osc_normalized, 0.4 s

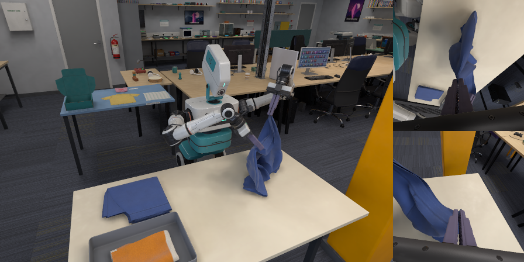R 537 8 1045, 29 62 -73, 91 -41 2, 4. L 380 188 1133, 23 -49 -84, 85 52 -6, 3. Base. Camera 1290 -700 1635, -80 38 -46, 42 91 1

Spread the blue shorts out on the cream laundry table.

[-0.015, -0.337, 0.339, 0.106, -0.082, -0.150, 0.90, 0.201, -0.068, 0.259, -0.118, -0.130, 0.114, 1.00, 0.000, 0.000, 0.000]
